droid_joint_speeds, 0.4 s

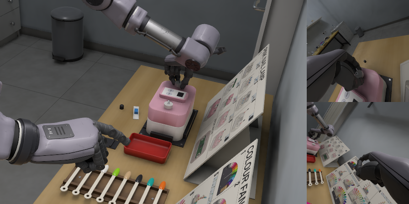R joints -34 23 127 66 -38 -53, 330 -200 293, 36 33 -88, 64 60 48, 0, tips 32 78 95, 26 110 122, 5 41 64, -11 37 59, -27 36 54. L joints 9 10 58 -16 -93 137, 331 458 115, 1 0 -100, 74 -67 0, 18, tips 15 -31 123, 22 -65 125, 5 -64 124, -12 -43 56, -28 -40 51. Torso joints 700. Base. Camera 537 -690 759, -20 82 -53, 95 30 10

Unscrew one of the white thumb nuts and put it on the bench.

[0.00, 0.00, 0.00, 0.00, 0.00, 0.00, 1.00, 0.000, 0.000, 0.000, 0.000, 0.000, 0.000, 0.000, 0.000, 0.000, 0.000, 0.000, 0.000, 0.000, 0.000, 0.000, 0.35, 0.13, -0.44, 0.62, -0.23, 0.83, 0.97, 0.000, 0.000, 0.000, 0.000, 0.000, 0.000, 0.000, 0.000, 0.000, 0.000, 0.000, 0.000, 0.000, 0.000, 0.000, 0.000, 0.000, 0.000, 0.000]
